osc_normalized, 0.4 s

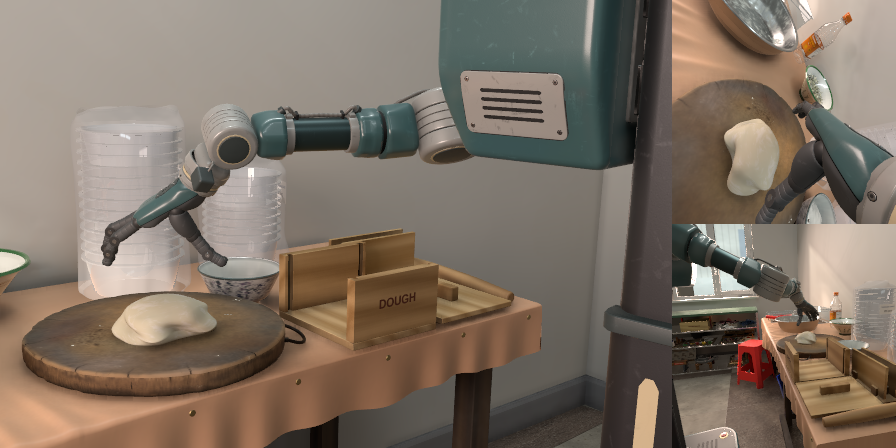R 619 64 129, 11 -17 -98, 77 64 -2, 96, tips 17 -36 107, 21 129 107, 4 131 108, -12 131 105, -31 125 83. Base. Camera -353 757 446, 66 -72 -21, -73 -68 2

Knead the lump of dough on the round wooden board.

[-0.011, 0.007, -0.050, -0.122, -0.193, 0.266, -1.00, 0.000, 0.000, 0.000, 0.000, 0.000, 0.000, 0.000, 0.000, 0.000, 0.000, 0.000, 0.000, 0.000, 0.000, 0.000, 0.000, 0.000, 0.000]
